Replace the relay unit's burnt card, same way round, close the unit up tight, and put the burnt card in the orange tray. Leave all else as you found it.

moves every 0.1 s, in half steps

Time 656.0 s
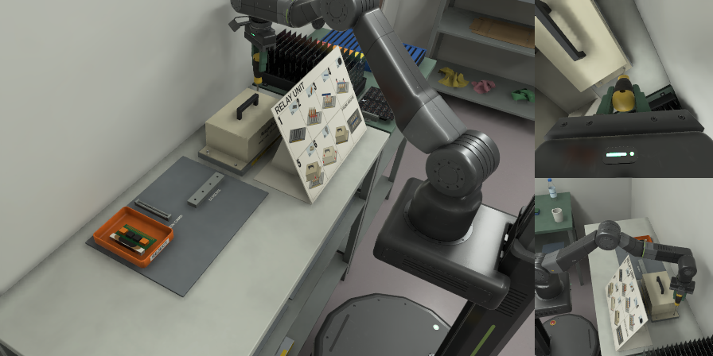C542 R505688585500600500455500589031e554603511

R499502498500608500500
R499502498500608500500
R499502498500608500500
R501502497502606499500
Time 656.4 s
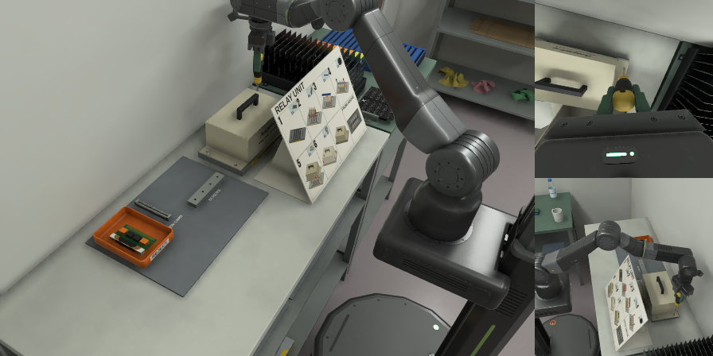C542 R505688585500600500522500598031e554604511

R501502497502606499500
R502502499500608500500
R502502499500608500500
R502502499500606500500
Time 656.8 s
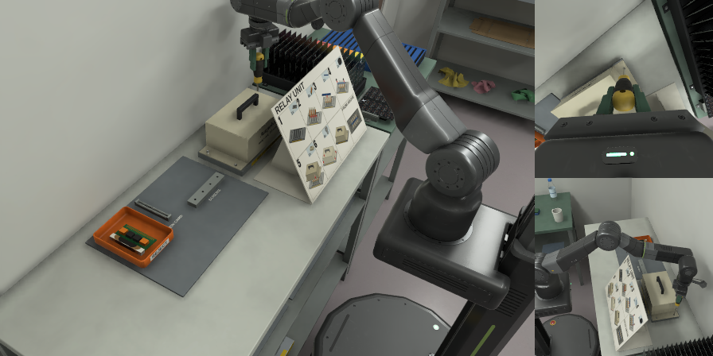C542 R505688586500600499589500545031e554604511

R501502497502606499500
R501502497502608499500
R501502497500600500500
R502496499500556500500
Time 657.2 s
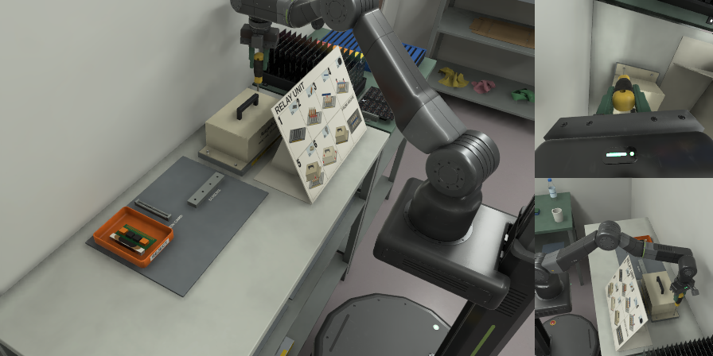C542 R505688586500600500596500471031e554604511

R501492497500504500500
R501490497500450500500
R501492497500414500500
R501496497500398500500
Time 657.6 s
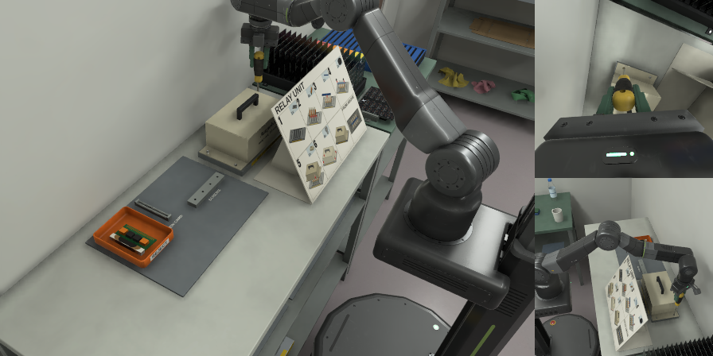C542 R505687586500600500600500498031e554604511

R500498496500396500500
R500498496501396502500
R500498496501394502500
R501498497500394500500
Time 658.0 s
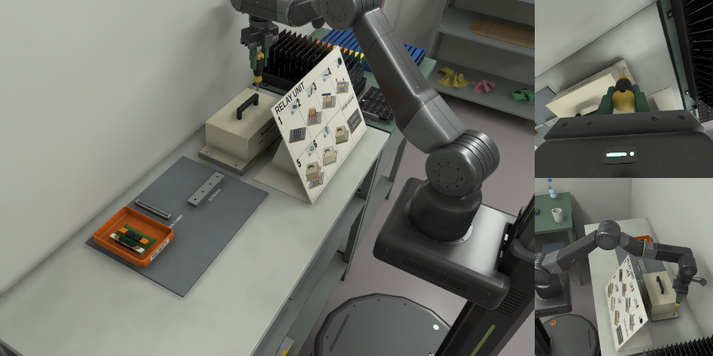C542 R505687585500600500572500569031e554603511

R501498497500402500500
R501500497500438500500
R501502497
R501504497
